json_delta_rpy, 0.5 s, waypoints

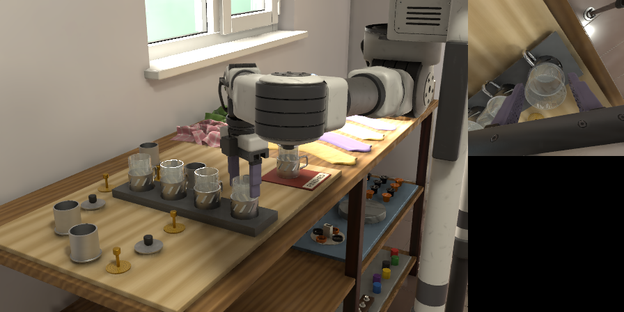R 521 86 98, 0 0 -100, -91 42 0, 65. Base. Camera -31 996 540, 50 -80 -33, -85 -53 -2

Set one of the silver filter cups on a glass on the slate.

{"arm": {"position": {"x": 31.6, "y": 22.5, "z": 46.0}, "grip": 0.64}}
